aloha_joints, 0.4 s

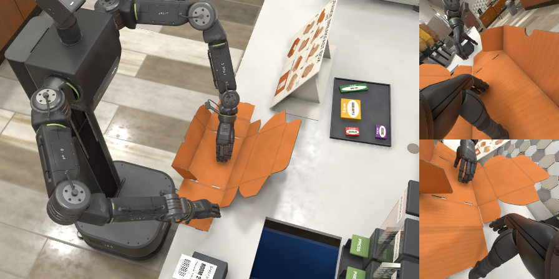R joints 87 59 -120 95 96 -21 -15, 523 -255 938, 0 1 -100, 72 69 1, 81, tips 13 -11 103, 18 89 104, 3 90 105, -11 90 102, -24 88 86. L joints 96 16 -146 82 12 17 75, 504 36 903, 1 -3 -100, -13 99 -3, 81, tips 12 10 103, 18 -89 104, 3 -89 105, -11 -90 102, -24 -88 86. Torso joints 835. Base. Camera 789 -849 2323, -20 53 -83, 95 30 -3
[1.667, 0.272, -2.543, 1.437, 0.202, 0.295, 1.314, 1.00, 0.012, 0.010, 0.103, 0.018, -0.089, 0.104, 0.003, -0.089, 0.105, -0.011, -0.090, 0.102, -0.024, -0.088, 0.086, 1.514, 1.027, -2.087, 1.654, 1.681, -0.367, -0.266, 1.00, 0.013, -0.011, 0.103, 0.018, 0.089, 0.104, 0.003, 0.090, 0.105, -0.011, 0.090, 0.102, -0.024, 0.088, 0.086, 0.835, 0.000, 0.000, 0.000]

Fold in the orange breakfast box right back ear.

[1.653, 0.264, -2.548, 1.423, 0.202, 0.297, 1.316, 0.89, 0.011, 0.005, 0.104, 0.018, -0.089, 0.104, 0.003, -0.083, 0.106, -0.011, -0.090, 0.102, -0.024, -0.088, 0.086, 1.388, 0.782, -1.921, 1.284, 1.914, -0.464, -0.505, 1.00, 0.012, -0.010, 0.103, 0.018, 0.090, 0.105, 0.004, 0.090, 0.105, -0.011, 0.090, 0.102, -0.024, 0.089, 0.085, 0.835, 0.000, 0.000, 0.000]
